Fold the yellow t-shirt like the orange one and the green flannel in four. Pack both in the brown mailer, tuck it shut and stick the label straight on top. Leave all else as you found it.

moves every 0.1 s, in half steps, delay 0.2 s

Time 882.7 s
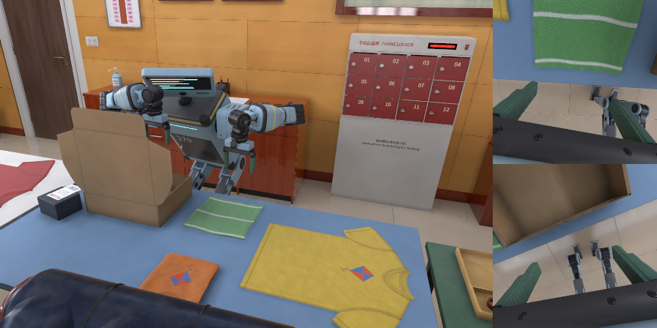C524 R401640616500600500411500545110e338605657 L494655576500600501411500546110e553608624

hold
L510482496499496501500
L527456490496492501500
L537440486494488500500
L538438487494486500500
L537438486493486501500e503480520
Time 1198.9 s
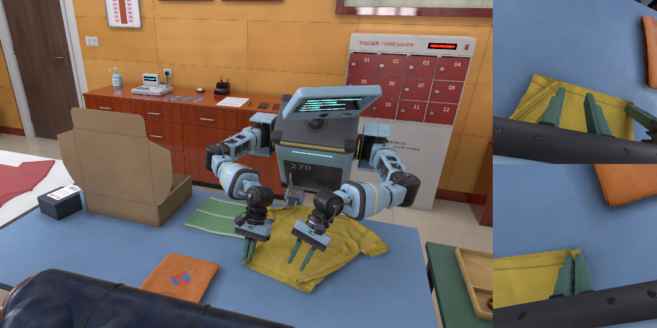C524 R503691477483593467410499545003e473633561 L538680458455583466416474548030e633638509

L551448525506514489504
L564436529506514486500
L562442531506514486500
L562446531507516487500
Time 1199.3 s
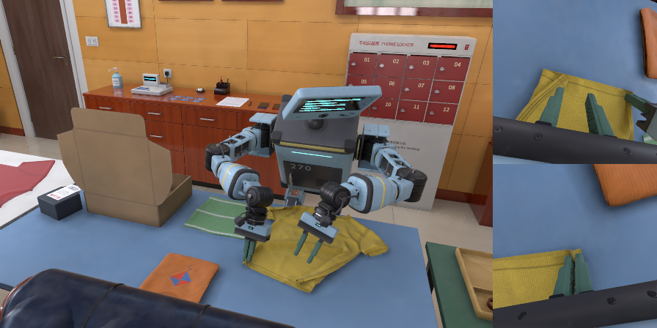C524 R503691477483593467410499545003e473633561 L547672462458586472418478554034e640632508

L564452532507516487504
L565460531507516487500
L565468531507514487500e545474511
L567480532507514484500
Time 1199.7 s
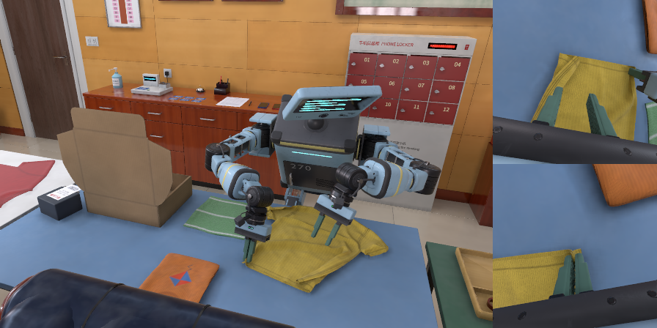C524 R503691477483593467410499545003e473633561 L559662468463591479423483561038e648627509

L568490533506516486500
L570496535506516486500
L571498533506514486503
L571500533504514484500
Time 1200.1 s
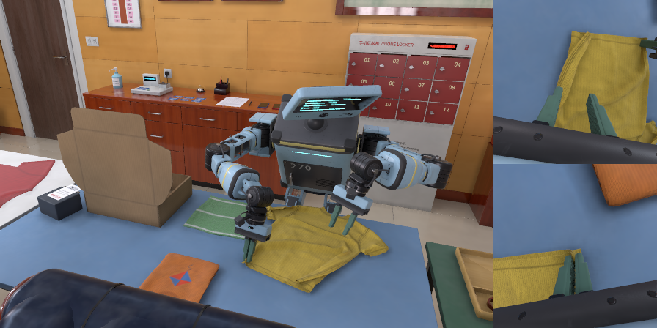C524 R503691477483593467410499545003e473633561 L574658475471595487429488569038e658623512

L572502535504516484500
L575500535503516486500
L575500535504514487500
L575500538506514486500e548494525
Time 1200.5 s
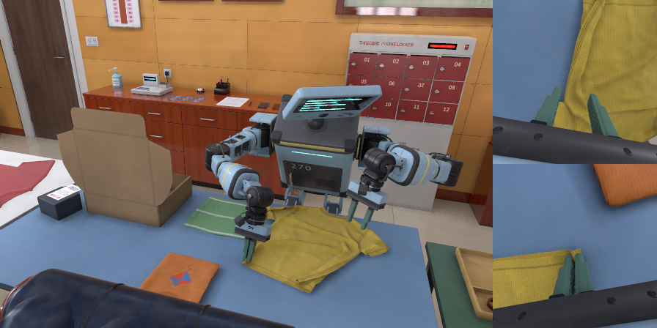C524 R503691477483593467410499545003e473633561 L593658483481598493437494578041e672623516

L575502538504516484500e547494527
L575502538504516484500e548500531
L579502539504514484500e547502532
L579500539504514484500
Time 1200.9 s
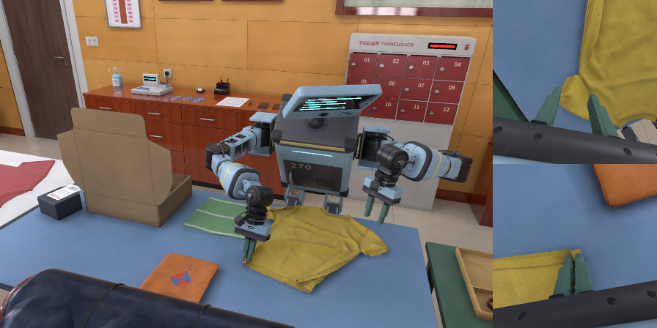C524 R503691477483593467410499545003e473633561 L607658490490599496445497584041e680623521

L574500536504514487500
L545498522503510491500
L516500507
hold
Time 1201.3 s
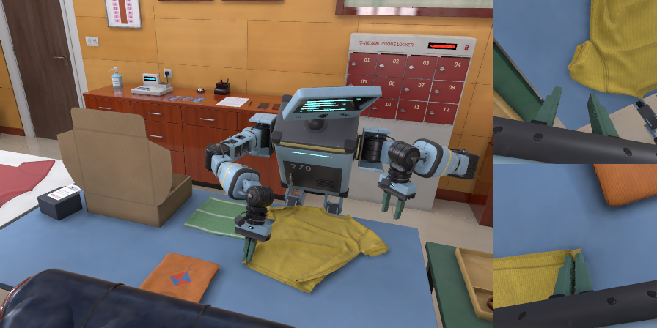C524 R503691477483593467410499545003e473633561 L624658498500600499454500589041e691624528

hold
L503504497499512507500
L507510496499526513497
L508516494497532514500
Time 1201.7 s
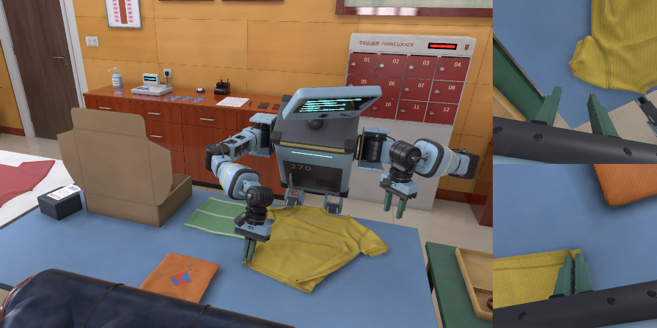C524 R503691477483593467410499545003e473633561 L624658498500600500456500590041e692624529

L506520494497532514500
L503522497499530516500
L501526499500530514500
L500530497497532514500
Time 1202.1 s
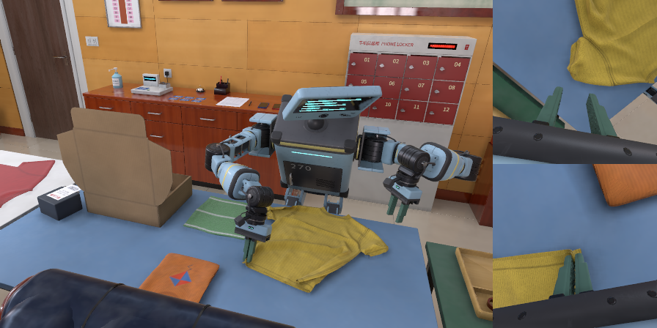C524 R503691477483593467410499545003e473634561 L626662497489599500478498598038e696627533

L500532497497532514500
L499534499497532514500
L497536500497530514497
L497538503499530513500e510506513
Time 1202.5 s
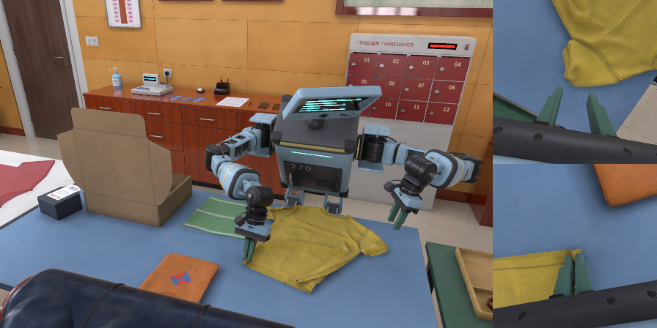C524 R503691477483593467410499545003e473634561 L626668497478598503503498600038e700631537

L497540503500532514500
L493546501503532514500
L490554501504530513500
L486560503504530513500
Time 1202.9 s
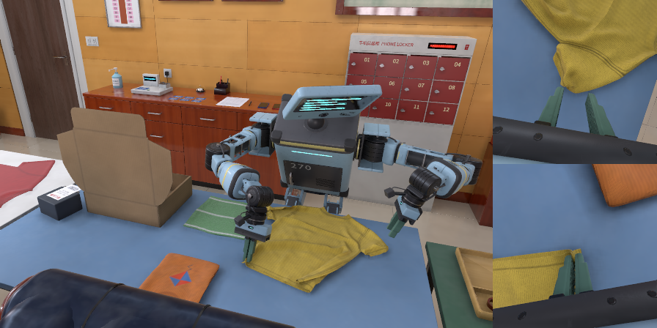C524 R503691477483593467410499545003e473633561 L625678497468594510529500596035e703634539

L487558504504528513500
L492536503503516508500
L497512500
hold
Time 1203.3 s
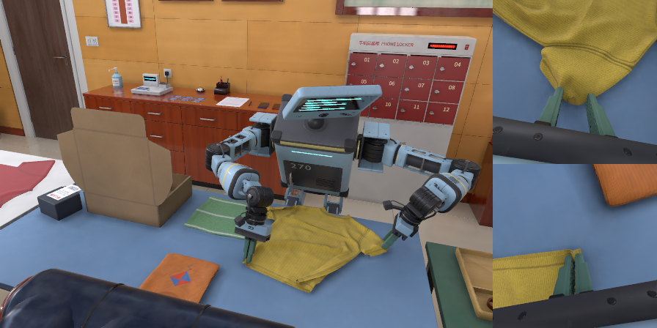C524 R503691477483593467410499545003e473633561 L622690498463591520547500588035e701638538

hold
L500500500
L500502500
L499504501
L499504501
L499504501
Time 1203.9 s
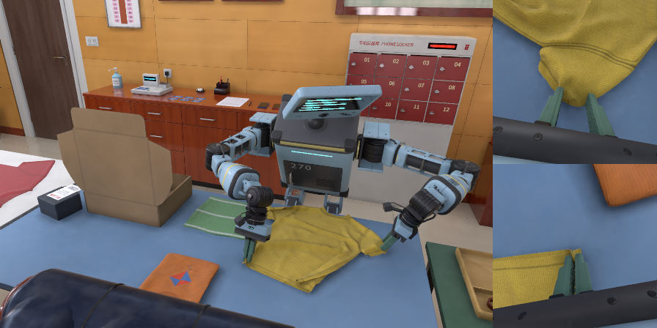C524 R503691477483593467410499545003e473633561 L622690498463591520547500589035e701638538

L497506500
L497506500
L499504501
L499504501500500500492
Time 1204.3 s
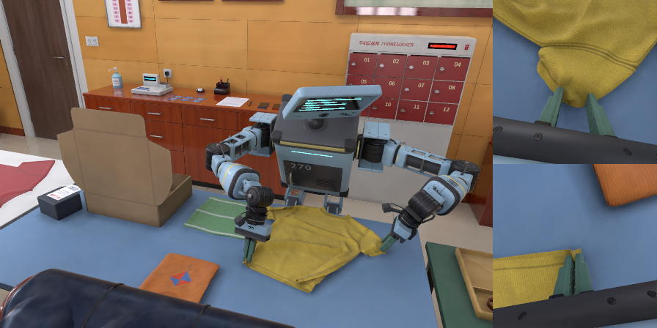C524 R503691477483593467410499545003e473633561 L622691498463591520547500589035e701639538

L499504501
L497506500
L497506500500500500503
L499506501500500500495
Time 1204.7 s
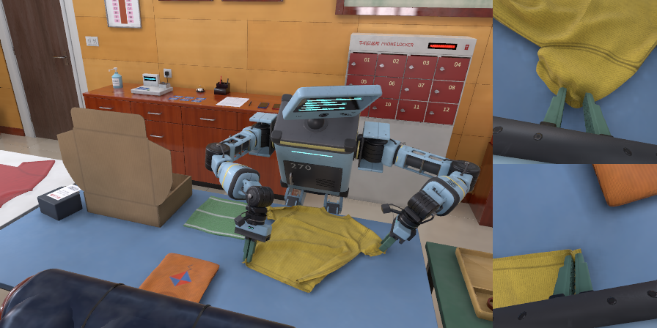C524 R503691477483593467410499545003e473633561 L622692499463591520547500589027e701639538

L499506501500500500490
L501504501
L501506501501500499504
L500506503501500499497
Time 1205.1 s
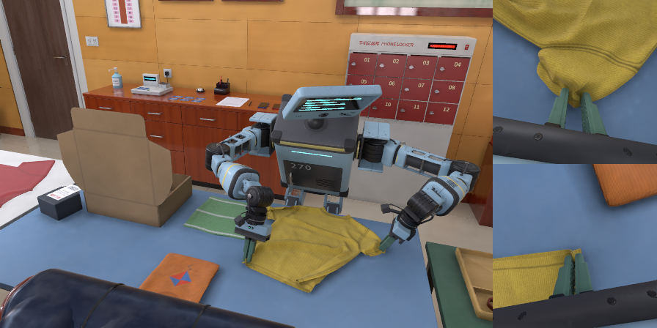C524 R503691477483593467410499545003e473633561 L621692499462591519546501589020e701639538

hold
hold
hold
L501504501501502499492
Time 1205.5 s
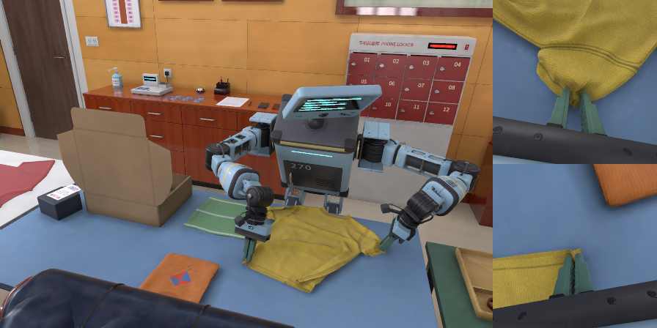C524 R503691477483593467410499545003e473633561 L621692499462591519546501589017e701639538

L501506501
L500506500501500499503
hold
L500506500500500500494
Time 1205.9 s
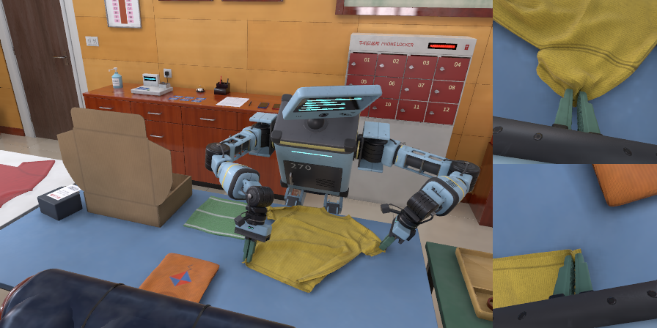C524 R503691477483593467410499545003e473633561 L621692499463591519547500588010e701639537

L500506500500500500494
hold
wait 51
L497480503497500492500
L494454506493500482500
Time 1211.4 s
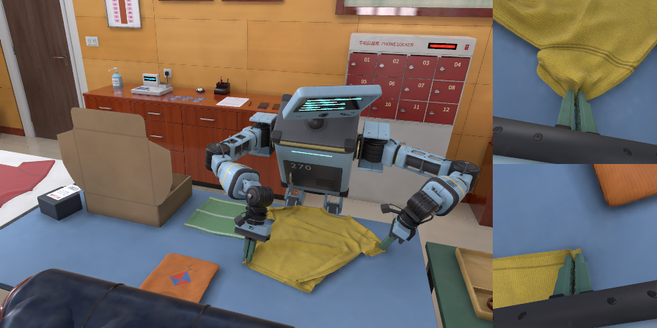C524 R503691477483593467410499545003e473633561 L621692499463591519547501588005e701639538

L486442509490500479500
L480444511490500479500
L475450514489500480500
L469454517489500480500
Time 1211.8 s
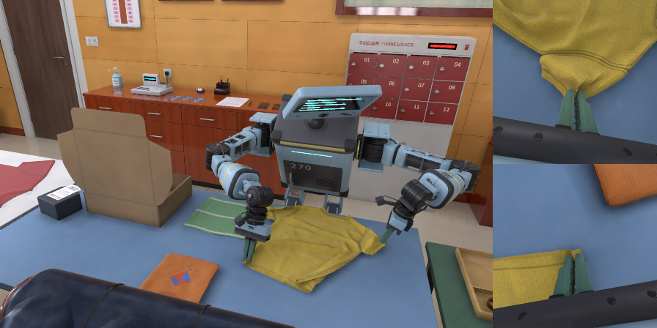C524 R503691477483593467410499545003e473633561 L620684500473595515547500588004e699637535

L463458523491500480500
L459462524491500480500
L455468526490500479500e443468458
L451474527490500479500
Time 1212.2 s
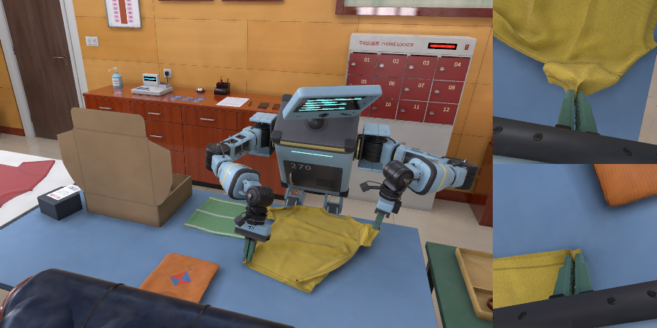C524 R503691477483593467410499545003e473633561 L613673504487599507547500588004e691632528

L448482530491500480500
L449488529491500483500
L469494517494500489500
hold
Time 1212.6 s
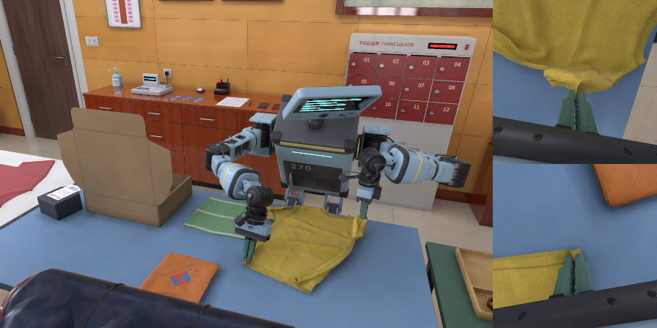C524 R503691477483593467410499545003e473633561 L603668510503600499547500588004e677626518

L500500500
hold
hold
hold
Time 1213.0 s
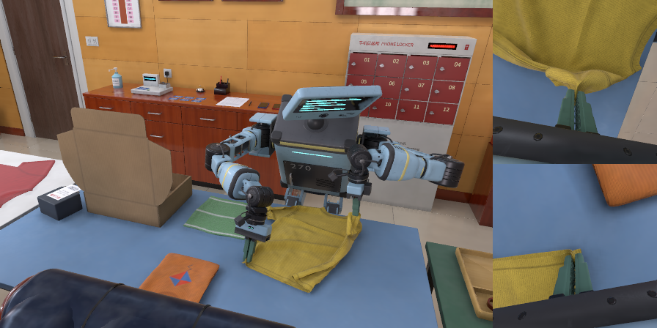C524 R503691477483593467410499545003e473633561 L599667512508600496547500588004e670624516

hold
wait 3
Re501500499 L475504514496500490500e463470489
L448508530491500483500e422440482
L438512534489500480500e405442482
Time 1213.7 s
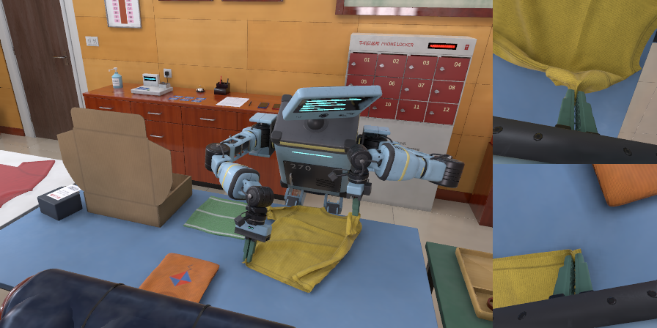C524 R503691477482593467410499545003e473633561 L598667512509600496547500588004e667622515

L444518531490500479500e401466484
L449524529491500480500e398468492
L452530529490500482500e402468499
L456534524489500480500
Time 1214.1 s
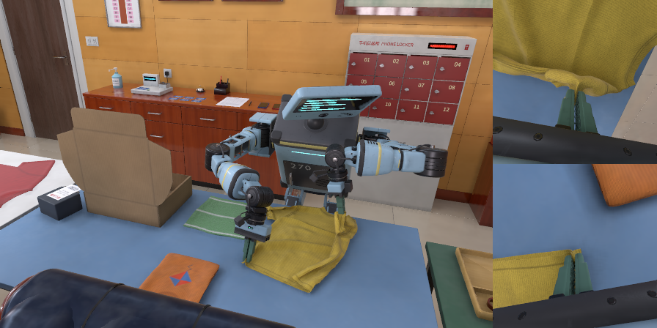C524 R503691477483593467411499545003e473634561 L587670519522597489547500588004e651614512

L462540521490500479500
L469544517490500482500e410494512
L475548514490500482500e417492516
L483548511490500482500e429510512
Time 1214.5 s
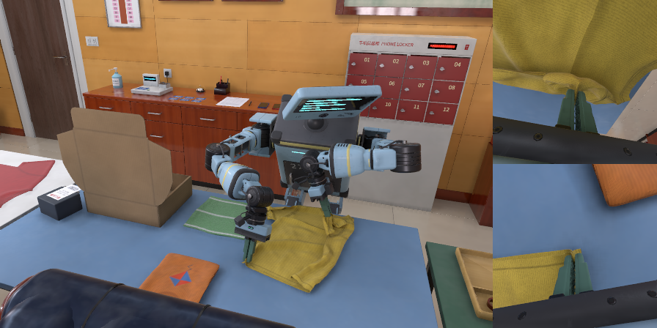C524 R503691477483593467410499545003e473633561 L576678525539590480547499588004e625610513

L492546506491500483500e439522510
L496530501494500489500e463518506
hold
hold
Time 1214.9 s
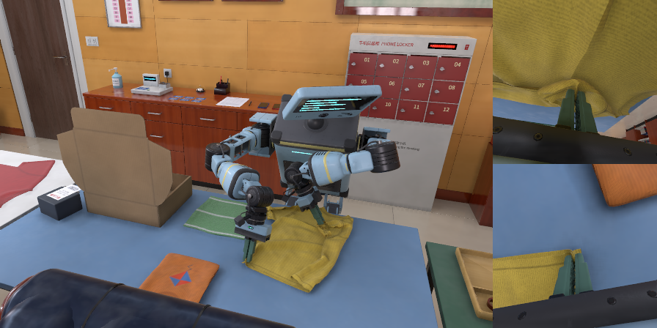C524 R503691477483593467410499545003e473633561 L573688527549583474547500588004e613612515

hold
L490504504e490496504
L483506509500500500526e479490510
L486504509
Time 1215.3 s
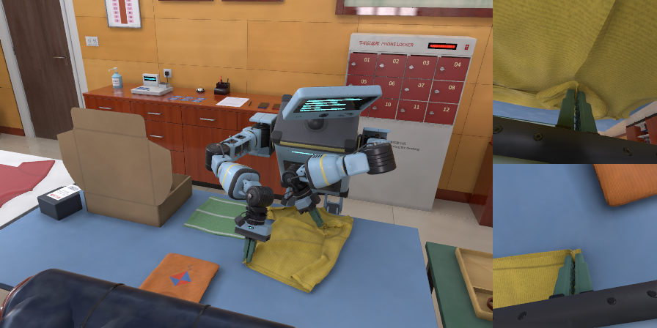C524 R503691477483593467410499545003e473633561 L573689527551582473547500588004e612613515

hold
L500500500
L500498500500500500505
L496496501
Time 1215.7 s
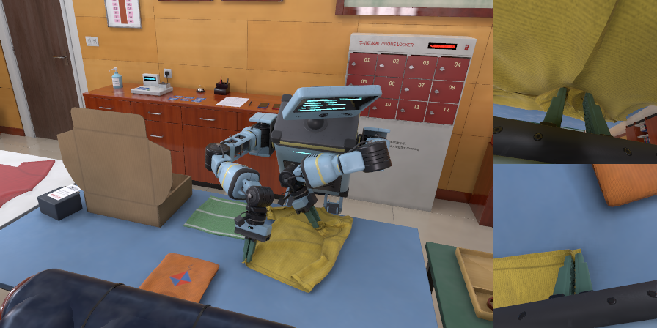C524 R503691477483593467410499545003e473633561 L571690528551582473547500588030e608612517

L493494504
L494496503
hold
hold
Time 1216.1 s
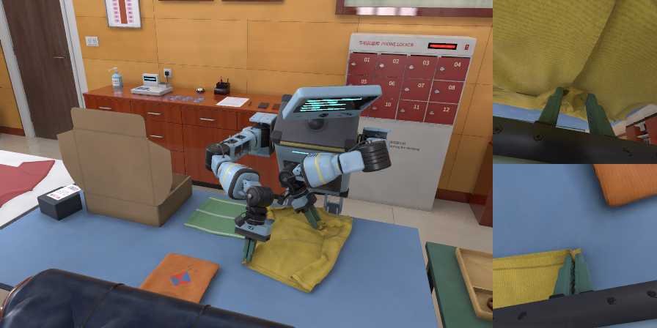C524 R503691477483593467410499545003e473633561 L570689529551582473547500588035e608612517

hold
L486472503504500507503
L473442507509500514505
L473432504509500517500
L480432500510500518500
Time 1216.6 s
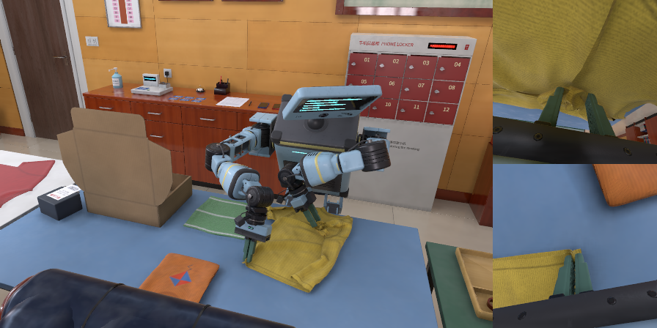C524 R503691477483593467410499545003e473633561 L568686529549583474547500588038e608611517

L484432496511500520500e542466500
L487432490513500524500
L487432487511500525500
L489432486513500524500
